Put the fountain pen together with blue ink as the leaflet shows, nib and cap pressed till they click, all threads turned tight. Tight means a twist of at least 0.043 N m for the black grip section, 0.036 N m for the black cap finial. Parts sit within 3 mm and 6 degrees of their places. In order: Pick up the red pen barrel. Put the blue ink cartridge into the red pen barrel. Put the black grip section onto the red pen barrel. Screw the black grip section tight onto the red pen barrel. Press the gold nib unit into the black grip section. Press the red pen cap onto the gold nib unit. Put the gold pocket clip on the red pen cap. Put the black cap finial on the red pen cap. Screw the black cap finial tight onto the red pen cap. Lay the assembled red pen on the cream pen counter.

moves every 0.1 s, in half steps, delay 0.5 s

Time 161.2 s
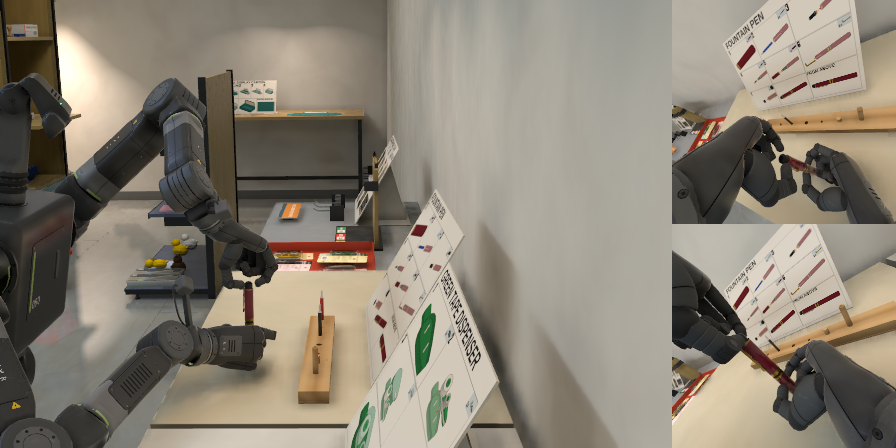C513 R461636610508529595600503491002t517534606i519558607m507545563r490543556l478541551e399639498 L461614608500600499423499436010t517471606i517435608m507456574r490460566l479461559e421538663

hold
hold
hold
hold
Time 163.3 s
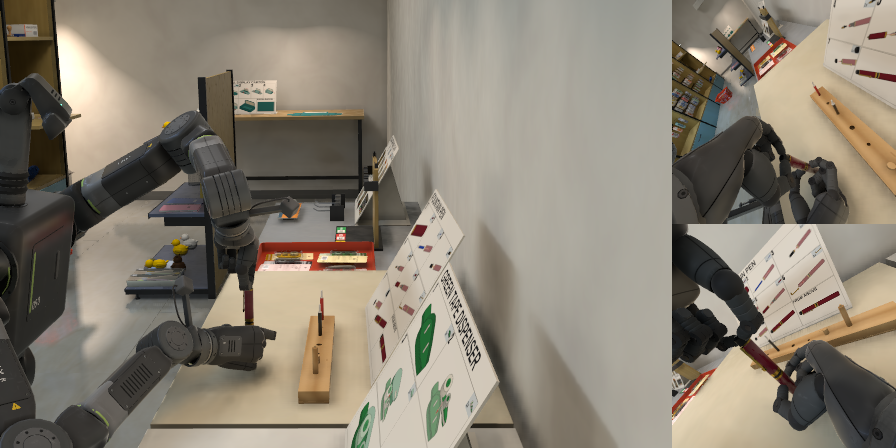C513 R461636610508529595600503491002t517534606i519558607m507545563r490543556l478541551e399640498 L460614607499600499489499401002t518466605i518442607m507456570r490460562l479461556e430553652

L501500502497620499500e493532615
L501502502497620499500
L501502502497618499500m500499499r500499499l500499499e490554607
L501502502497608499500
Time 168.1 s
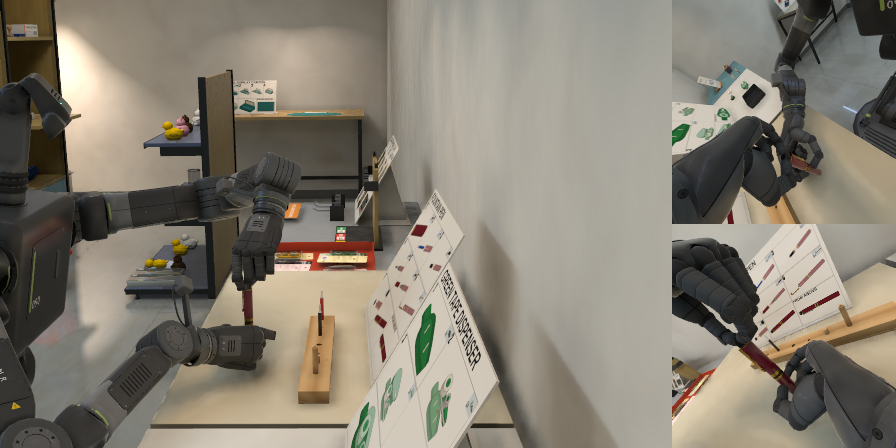C513 R461636610508529595600503491002t517534606i519558607m507545563r490543556l478541551e399640498 L461614607498600499530502595002t519466606i519442608m506456565r490459558l479461553e435588693

L498498501500496500500t500502500i501498499
L498496501500490500500t500503501i500498500
L498492501500488500500t499506501i499494500m500500501
L499478503500492500500t498507500i498493500m500501505r500500503l500500503
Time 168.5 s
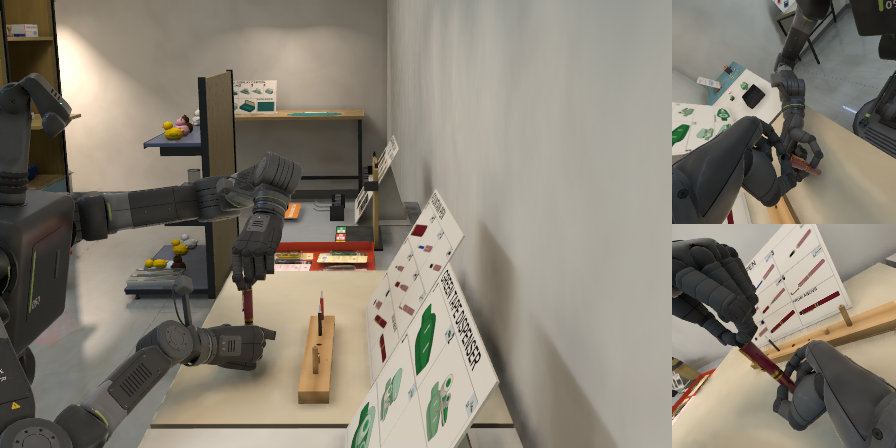C513 R461636610508529595600503491002t517534606i519558607m507545563r490543556l478541551e399640498 L461614607498600499530501595003t519466606i518442608m506456564r490459557l478460552e435588693

L498460508499494498500t498503500i499495500m500500506r500500504
L497456533500488500500m500500506r500501503
L494464562500480500500m500500504r500500502l500500502e470482558
L492472590500472500500m500500503r500500502e456486581
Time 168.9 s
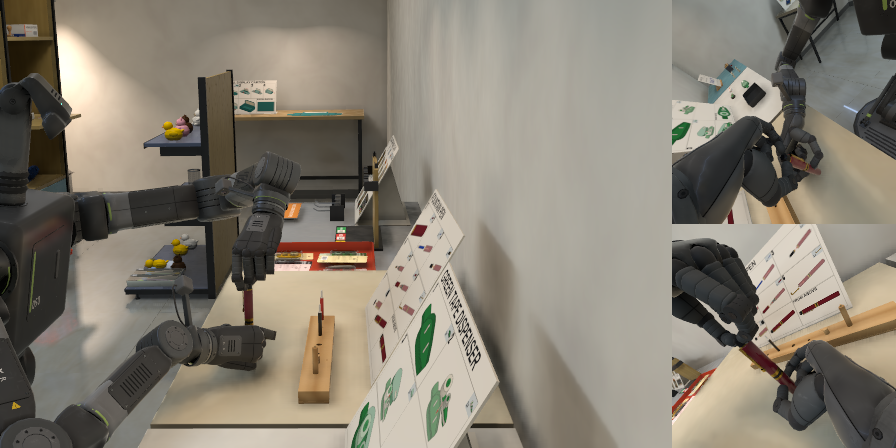C513 R461636610508529595600503491002t517534606i519558607m507545563r490543556l478541551e399640498 L461614607498600499528501596006t520468606i519440607m506456565r490459558l478460553e435588693

L490478602500468500500r500500502l501500502e443492591
R498494501494500501500 L489480608500466500500r500500502
R498482501488500503500 L490480610502466499500r500500502l500500502
R497476499480500503500t503519490i504482487 L490480610503466501500r500500502l500500501
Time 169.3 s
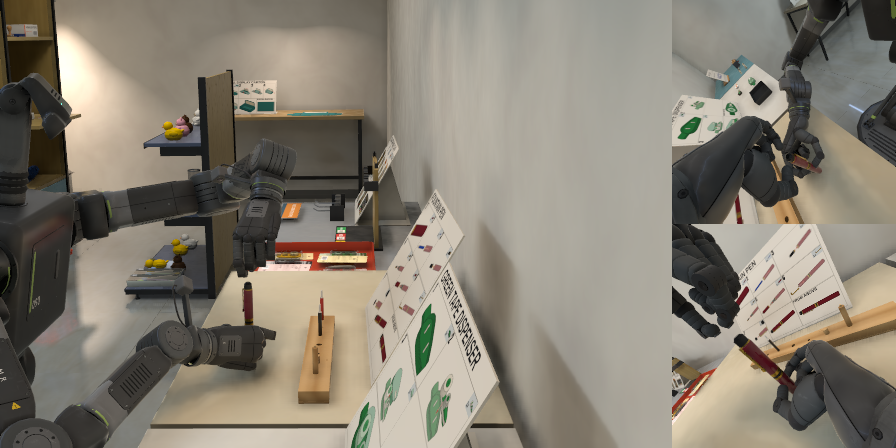C513 R461636610508529595600503491002t517534606i519558607m507545563r490543556l478541551e399639498 L461608611498600499520501598014t518474607i518433608m506456572r490460562l478460556e434586695

R496478498475500501500t503515493i503485490m500501499r500501499l500501499 L490480607503466501500l500500501
R497486499469500503500t502510496i502489493m500501498r500501498 L490480607500466500500e427496561
R500492500463502504500t502508497i502490494m500501499r500500499 L489480608500466500500
R500496500460500503500t502510496i502489494 L489480608500466500500
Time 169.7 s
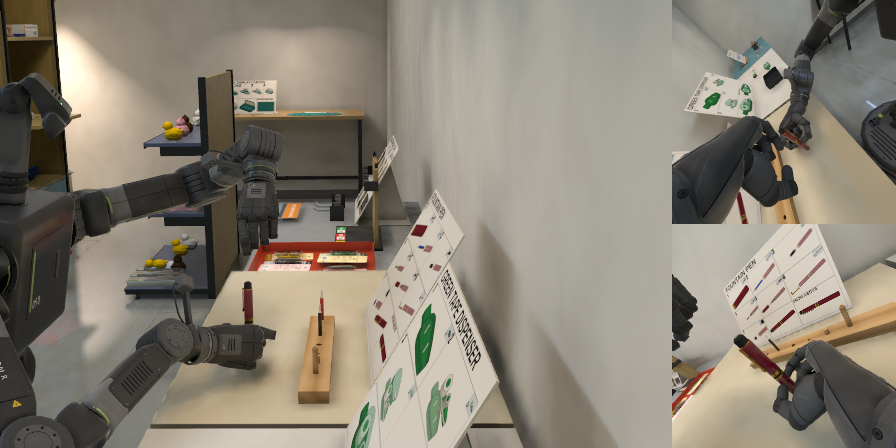C513 R461636610507532594600504491002t517534606i519558607m507545563r490543556l478541551e399639498 L460603631499600499498501600014t517473607i518433608m506457574r490459564l479460558e423584712

R497500499460500503500t502513494i503488493m500500501l501500501 L489480605503468501500
R499502498460500503500 L491480597503470501500
R497502499458500504500t501511495i502490494 L491482585502472499500
R499502498461500505500t502514493i503488492 L493490554502482499500
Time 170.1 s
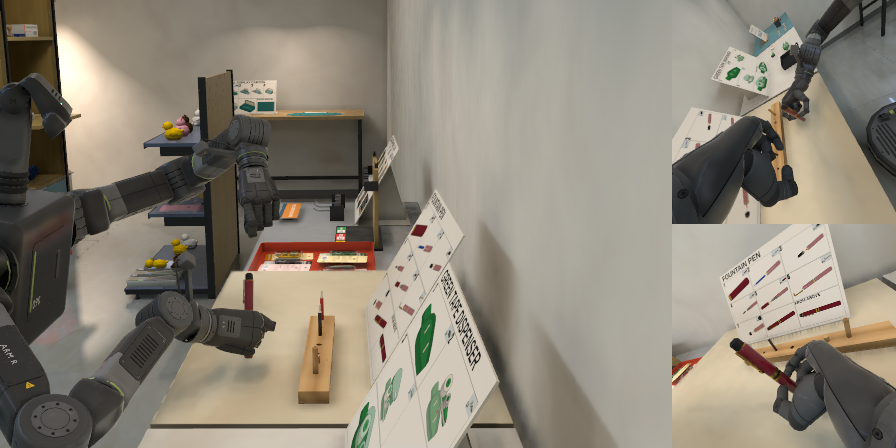C513 R461633610507549587599504490003t517533607i518558607m507546561r490544555l477542550e406631498 L458600653500600499474501597014t517473607i518433608m506456574r490460566l478461559e409584727

R497504499461500505500t502516492i503486491
R499506498460500503500
R499506498458502504500t501511495i502490494 L500498496
R500508500458502504500
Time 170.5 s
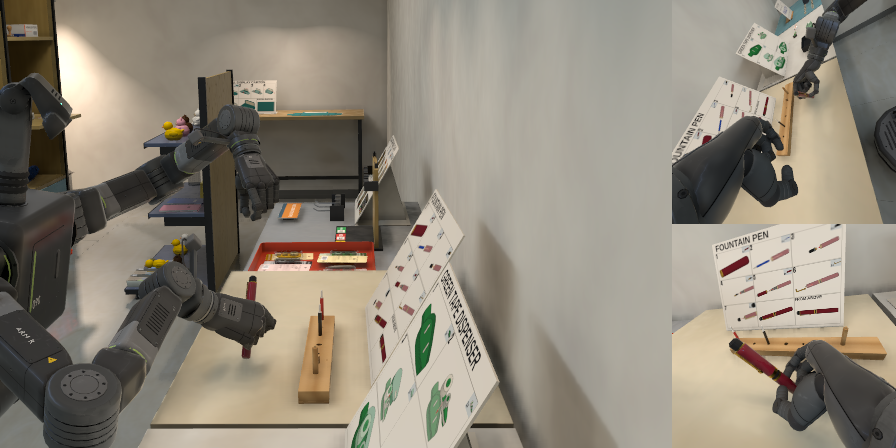C513 R461635610506571570599503489004t518533607i519558607m507546562r490543555l478542551e416623503 L456596674500600499454500589014t517473607i518433608m506457574r490459566l478461559e395585736

R498510501460500503500t502514493i503488493
R497512499460500503500
R497514499460500503500t501510495i502491495
R498514501460500503500t501511495i502490495e526460557
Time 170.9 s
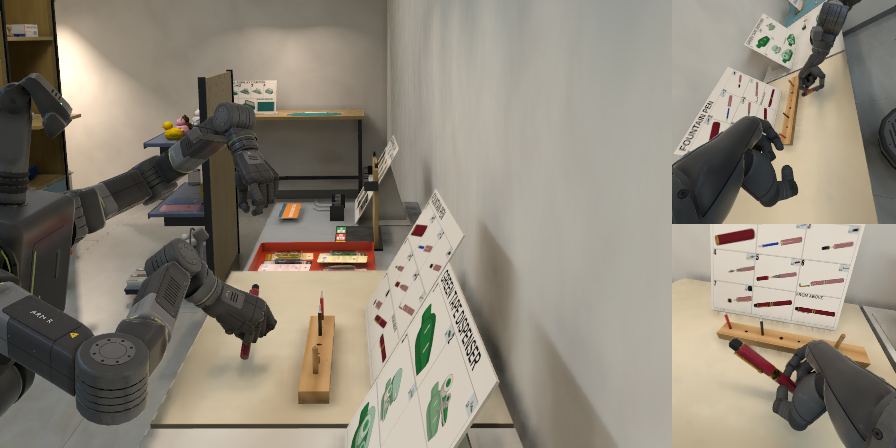C513 R461637609503587548599503488003t518533607i519558606m507546562r490543555l478542551e425615511 L456596679500600500449500586014t517473607i518433608m506456574r490459566l478461559e390586738

R498516501461500505500e524448558
R498516501460502503500t501510495i501491495e520440560
R497516499460500503500i502491495e517442562
R498516501460500503500t502513494i502489494r500500501e513444567
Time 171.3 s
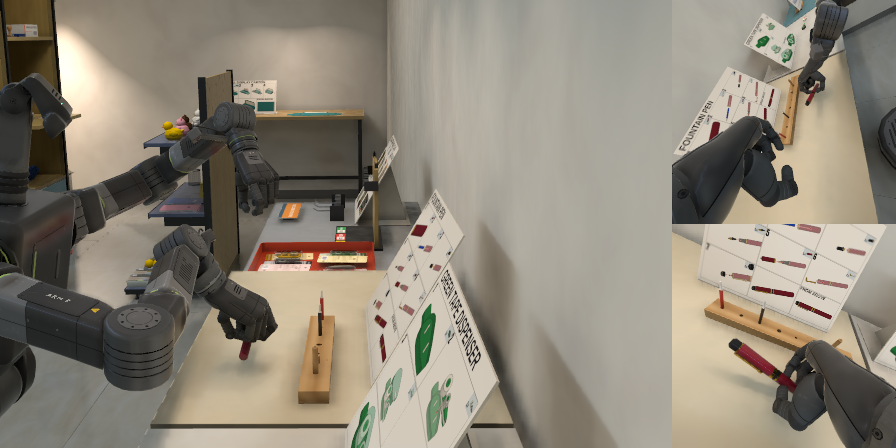C513 R461639608501597526599502486004t518533607i519558606m507546562r490543555l478542551e432607521 L456596679500600500449500586014t517473607i518433608m506456574r490459566l478461559e391585738

R499518498463500504500e509452565
R499516498473500502500t502512494i502490494e504464549
R499514498487500501500e502478529
R497514499496500500500t501510495i502491495e500488516
